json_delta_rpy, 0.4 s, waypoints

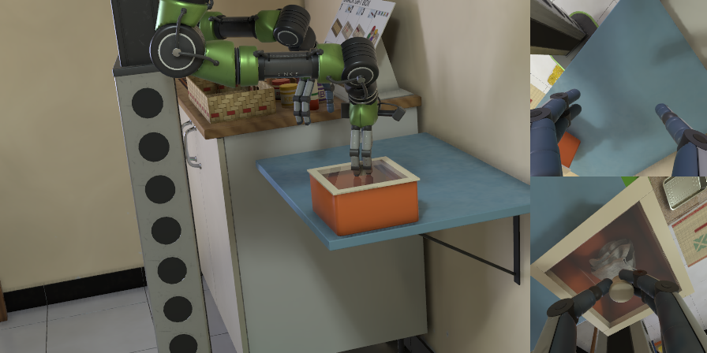R 302 -175 109, -8 -3 -100, -37 -93 6, 13, tips 0 -16 143, 12 9 145, -12 20 147. L 272 180 151, 0 0 -100, 69 72 0, 104, tips 0 61 145, 12 -60 147, -12 -60 147. Base. Camera -41 -1773 611, 8 95 -30, 99 -12 -10

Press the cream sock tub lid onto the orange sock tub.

{"right": {"position": {"x": -0.5, "y": -1.9, "z": 5.7}, "rotation": {"roll": -0.1, "pitch": 0.0, "yaw": 0.0}, "grip": 0.00, "thumb": {"thumb_x": 0.0, "thumb_y": 7.4, "thumb_z": -2.2}, "index": {"index_x": 0.0, "index_y": -6.6, "index_z": -2.0}, "middle": {"middle_x": 0.0, "middle_y": -12.5, "middle_z": -3.2}}, "left": {"position": {"x": 1.5, "y": -0.7, "z": 0.5}, "rotation": {"roll": 0.0, "pitch": 0.2, "yaw": 0.0}, "grip": 0.83, "thumb": {"thumb_x": 0.0, "thumb_y": 0.9, "thumb_z": 0.6}, "index": {"index_x": 0.0, "index_y": 0.7, "index_z": 0.3}, "middle": {"middle_x": 0.0, "middle_y": -0.7, "middle_z": 0.2}}, "base": {"forward": -0.5, "left": 0.1, "turn_left": 0.0}}
